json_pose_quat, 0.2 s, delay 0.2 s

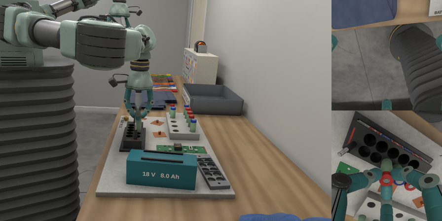R 365 -334 105, 0 0 -100, 41 91 0, 15, tips 0 -16 145, 13 7 145, -13 7 146. L 440 103 330, 0 0 -100, 0 -100 0, 142, tips 0 82 147, 71 -41 147, -71 -41 147. Base. Camera 60 -1074 379, 46 83 -30, 88 -47 6
{"right": {"position": [0.365, -0.334, 0.105], "rotation": [0.002, -0.209, -0.978, 0.000], "gripper": 0.015, "thumb": [0.000, -0.016, 0.145], "index": [0.013, 0.007, 0.145], "middle": [-0.013, 0.007, 0.146]}, "left": {"position": [0.440, 0.103, 0.330], "rotation": [0.000, -1.000, 0.000, 0.001], "gripper": 0.142, "thumb": [0.000, 0.082, 0.147], "index": [0.071, -0.041, 0.147], "middle": [-0.071, -0.041, 0.147]}, "base": [0.000, 0.000, 0.000]}

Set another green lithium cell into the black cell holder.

{"right": {"position": [0.365, -0.334, 0.094], "gripper": 0.000, "thumb": [0.000, 0.001, 0.136], "index": [-0.008, -0.006, 0.131], "middle": [0.008, -0.006, 0.131]}}
